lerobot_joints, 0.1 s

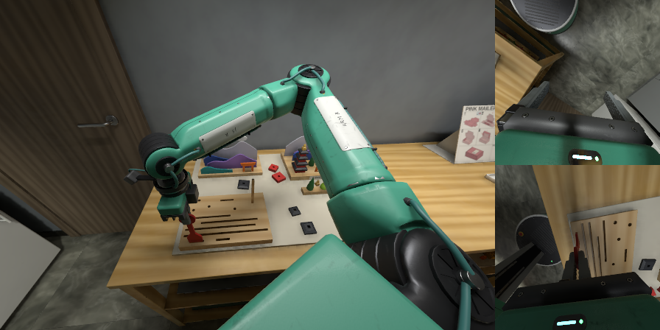R joints 110 29 -102 122 -76 79 30, 430 -58 170, 0 1 -100, 87 -49 0, 5. L joints 116 74 -95 123 107 -102 51, 432 365 255, 0 0 -100, 0 100 0, 110. Torso joints 543. Base. Head -34 39. Camera 125 -47 565, 64 -44 -63, -57 -82 0
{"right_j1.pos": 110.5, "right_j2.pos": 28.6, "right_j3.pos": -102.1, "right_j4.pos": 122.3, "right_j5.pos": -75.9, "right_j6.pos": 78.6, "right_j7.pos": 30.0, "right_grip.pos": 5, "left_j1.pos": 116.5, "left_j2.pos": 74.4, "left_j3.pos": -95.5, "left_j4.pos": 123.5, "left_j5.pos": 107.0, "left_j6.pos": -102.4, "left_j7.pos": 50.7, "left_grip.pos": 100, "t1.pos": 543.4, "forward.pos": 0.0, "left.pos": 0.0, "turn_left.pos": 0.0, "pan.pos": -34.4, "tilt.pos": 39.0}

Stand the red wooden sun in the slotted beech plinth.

{"right_j1.pos": 110.1, "right_j2.pos": 28.6, "right_j3.pos": -102.3, "right_j4.pos": 122.4, "right_j5.pos": -76.4, "right_j6.pos": 78.3, "right_j7.pos": 30.0, "right_grip.pos": 0, "left_j1.pos": 116.5, "left_j2.pos": 74.4, "left_j3.pos": -95.5, "left_j4.pos": 123.5, "left_j5.pos": 107.0, "left_j6.pos": -102.4, "left_j7.pos": 50.7, "left_grip.pos": 100, "t1.pos": 543.4, "forward.pos": -0.2, "left.pos": -0.1, "turn_left.pos": 0.0, "pan.pos": -34.4, "tilt.pos": 39.0}
